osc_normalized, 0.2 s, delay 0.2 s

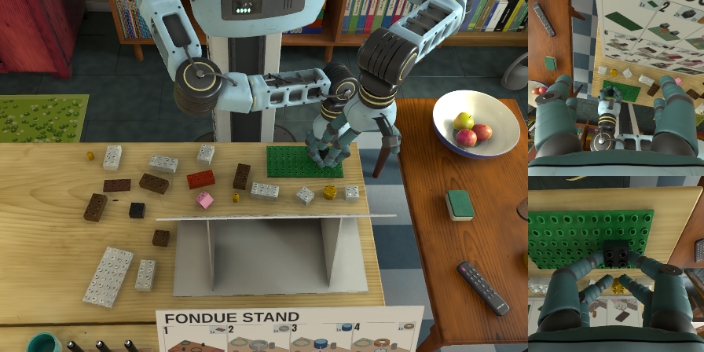R 380 108 41, 20 -5 -98, 21 98 0, 27, tips 19 -21 131, 19 22 131, -19 11 128, -19 -11 128. L 533 87 290, 0 0 -100, 0 -100 0, 112, tips 19 66 131, 19 -66 131, -19 -66 131, -19 66 131. Base. Camera 1024 -238 1001, -54 16 -83, 23 97 4

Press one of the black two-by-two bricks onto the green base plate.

[0.002, -0.008, -0.004, 0.000, 0.000, 0.000, 0.78, 0.000, 0.000, 0.000, 0.000, 0.000, 0.000, 0.000, 0.000, 0.000, 0.000, 0.000, 0.000, 0.000, 0.000, 0.000, 0.000, 0.000, 0.000, -1.00, 0.000, 0.000, 0.000, 0.000, 0.000, 0.000, 0.000, 0.000, 0.000, 0.000, 0.000, 0.000, 0.000, 0.000, 0.000]
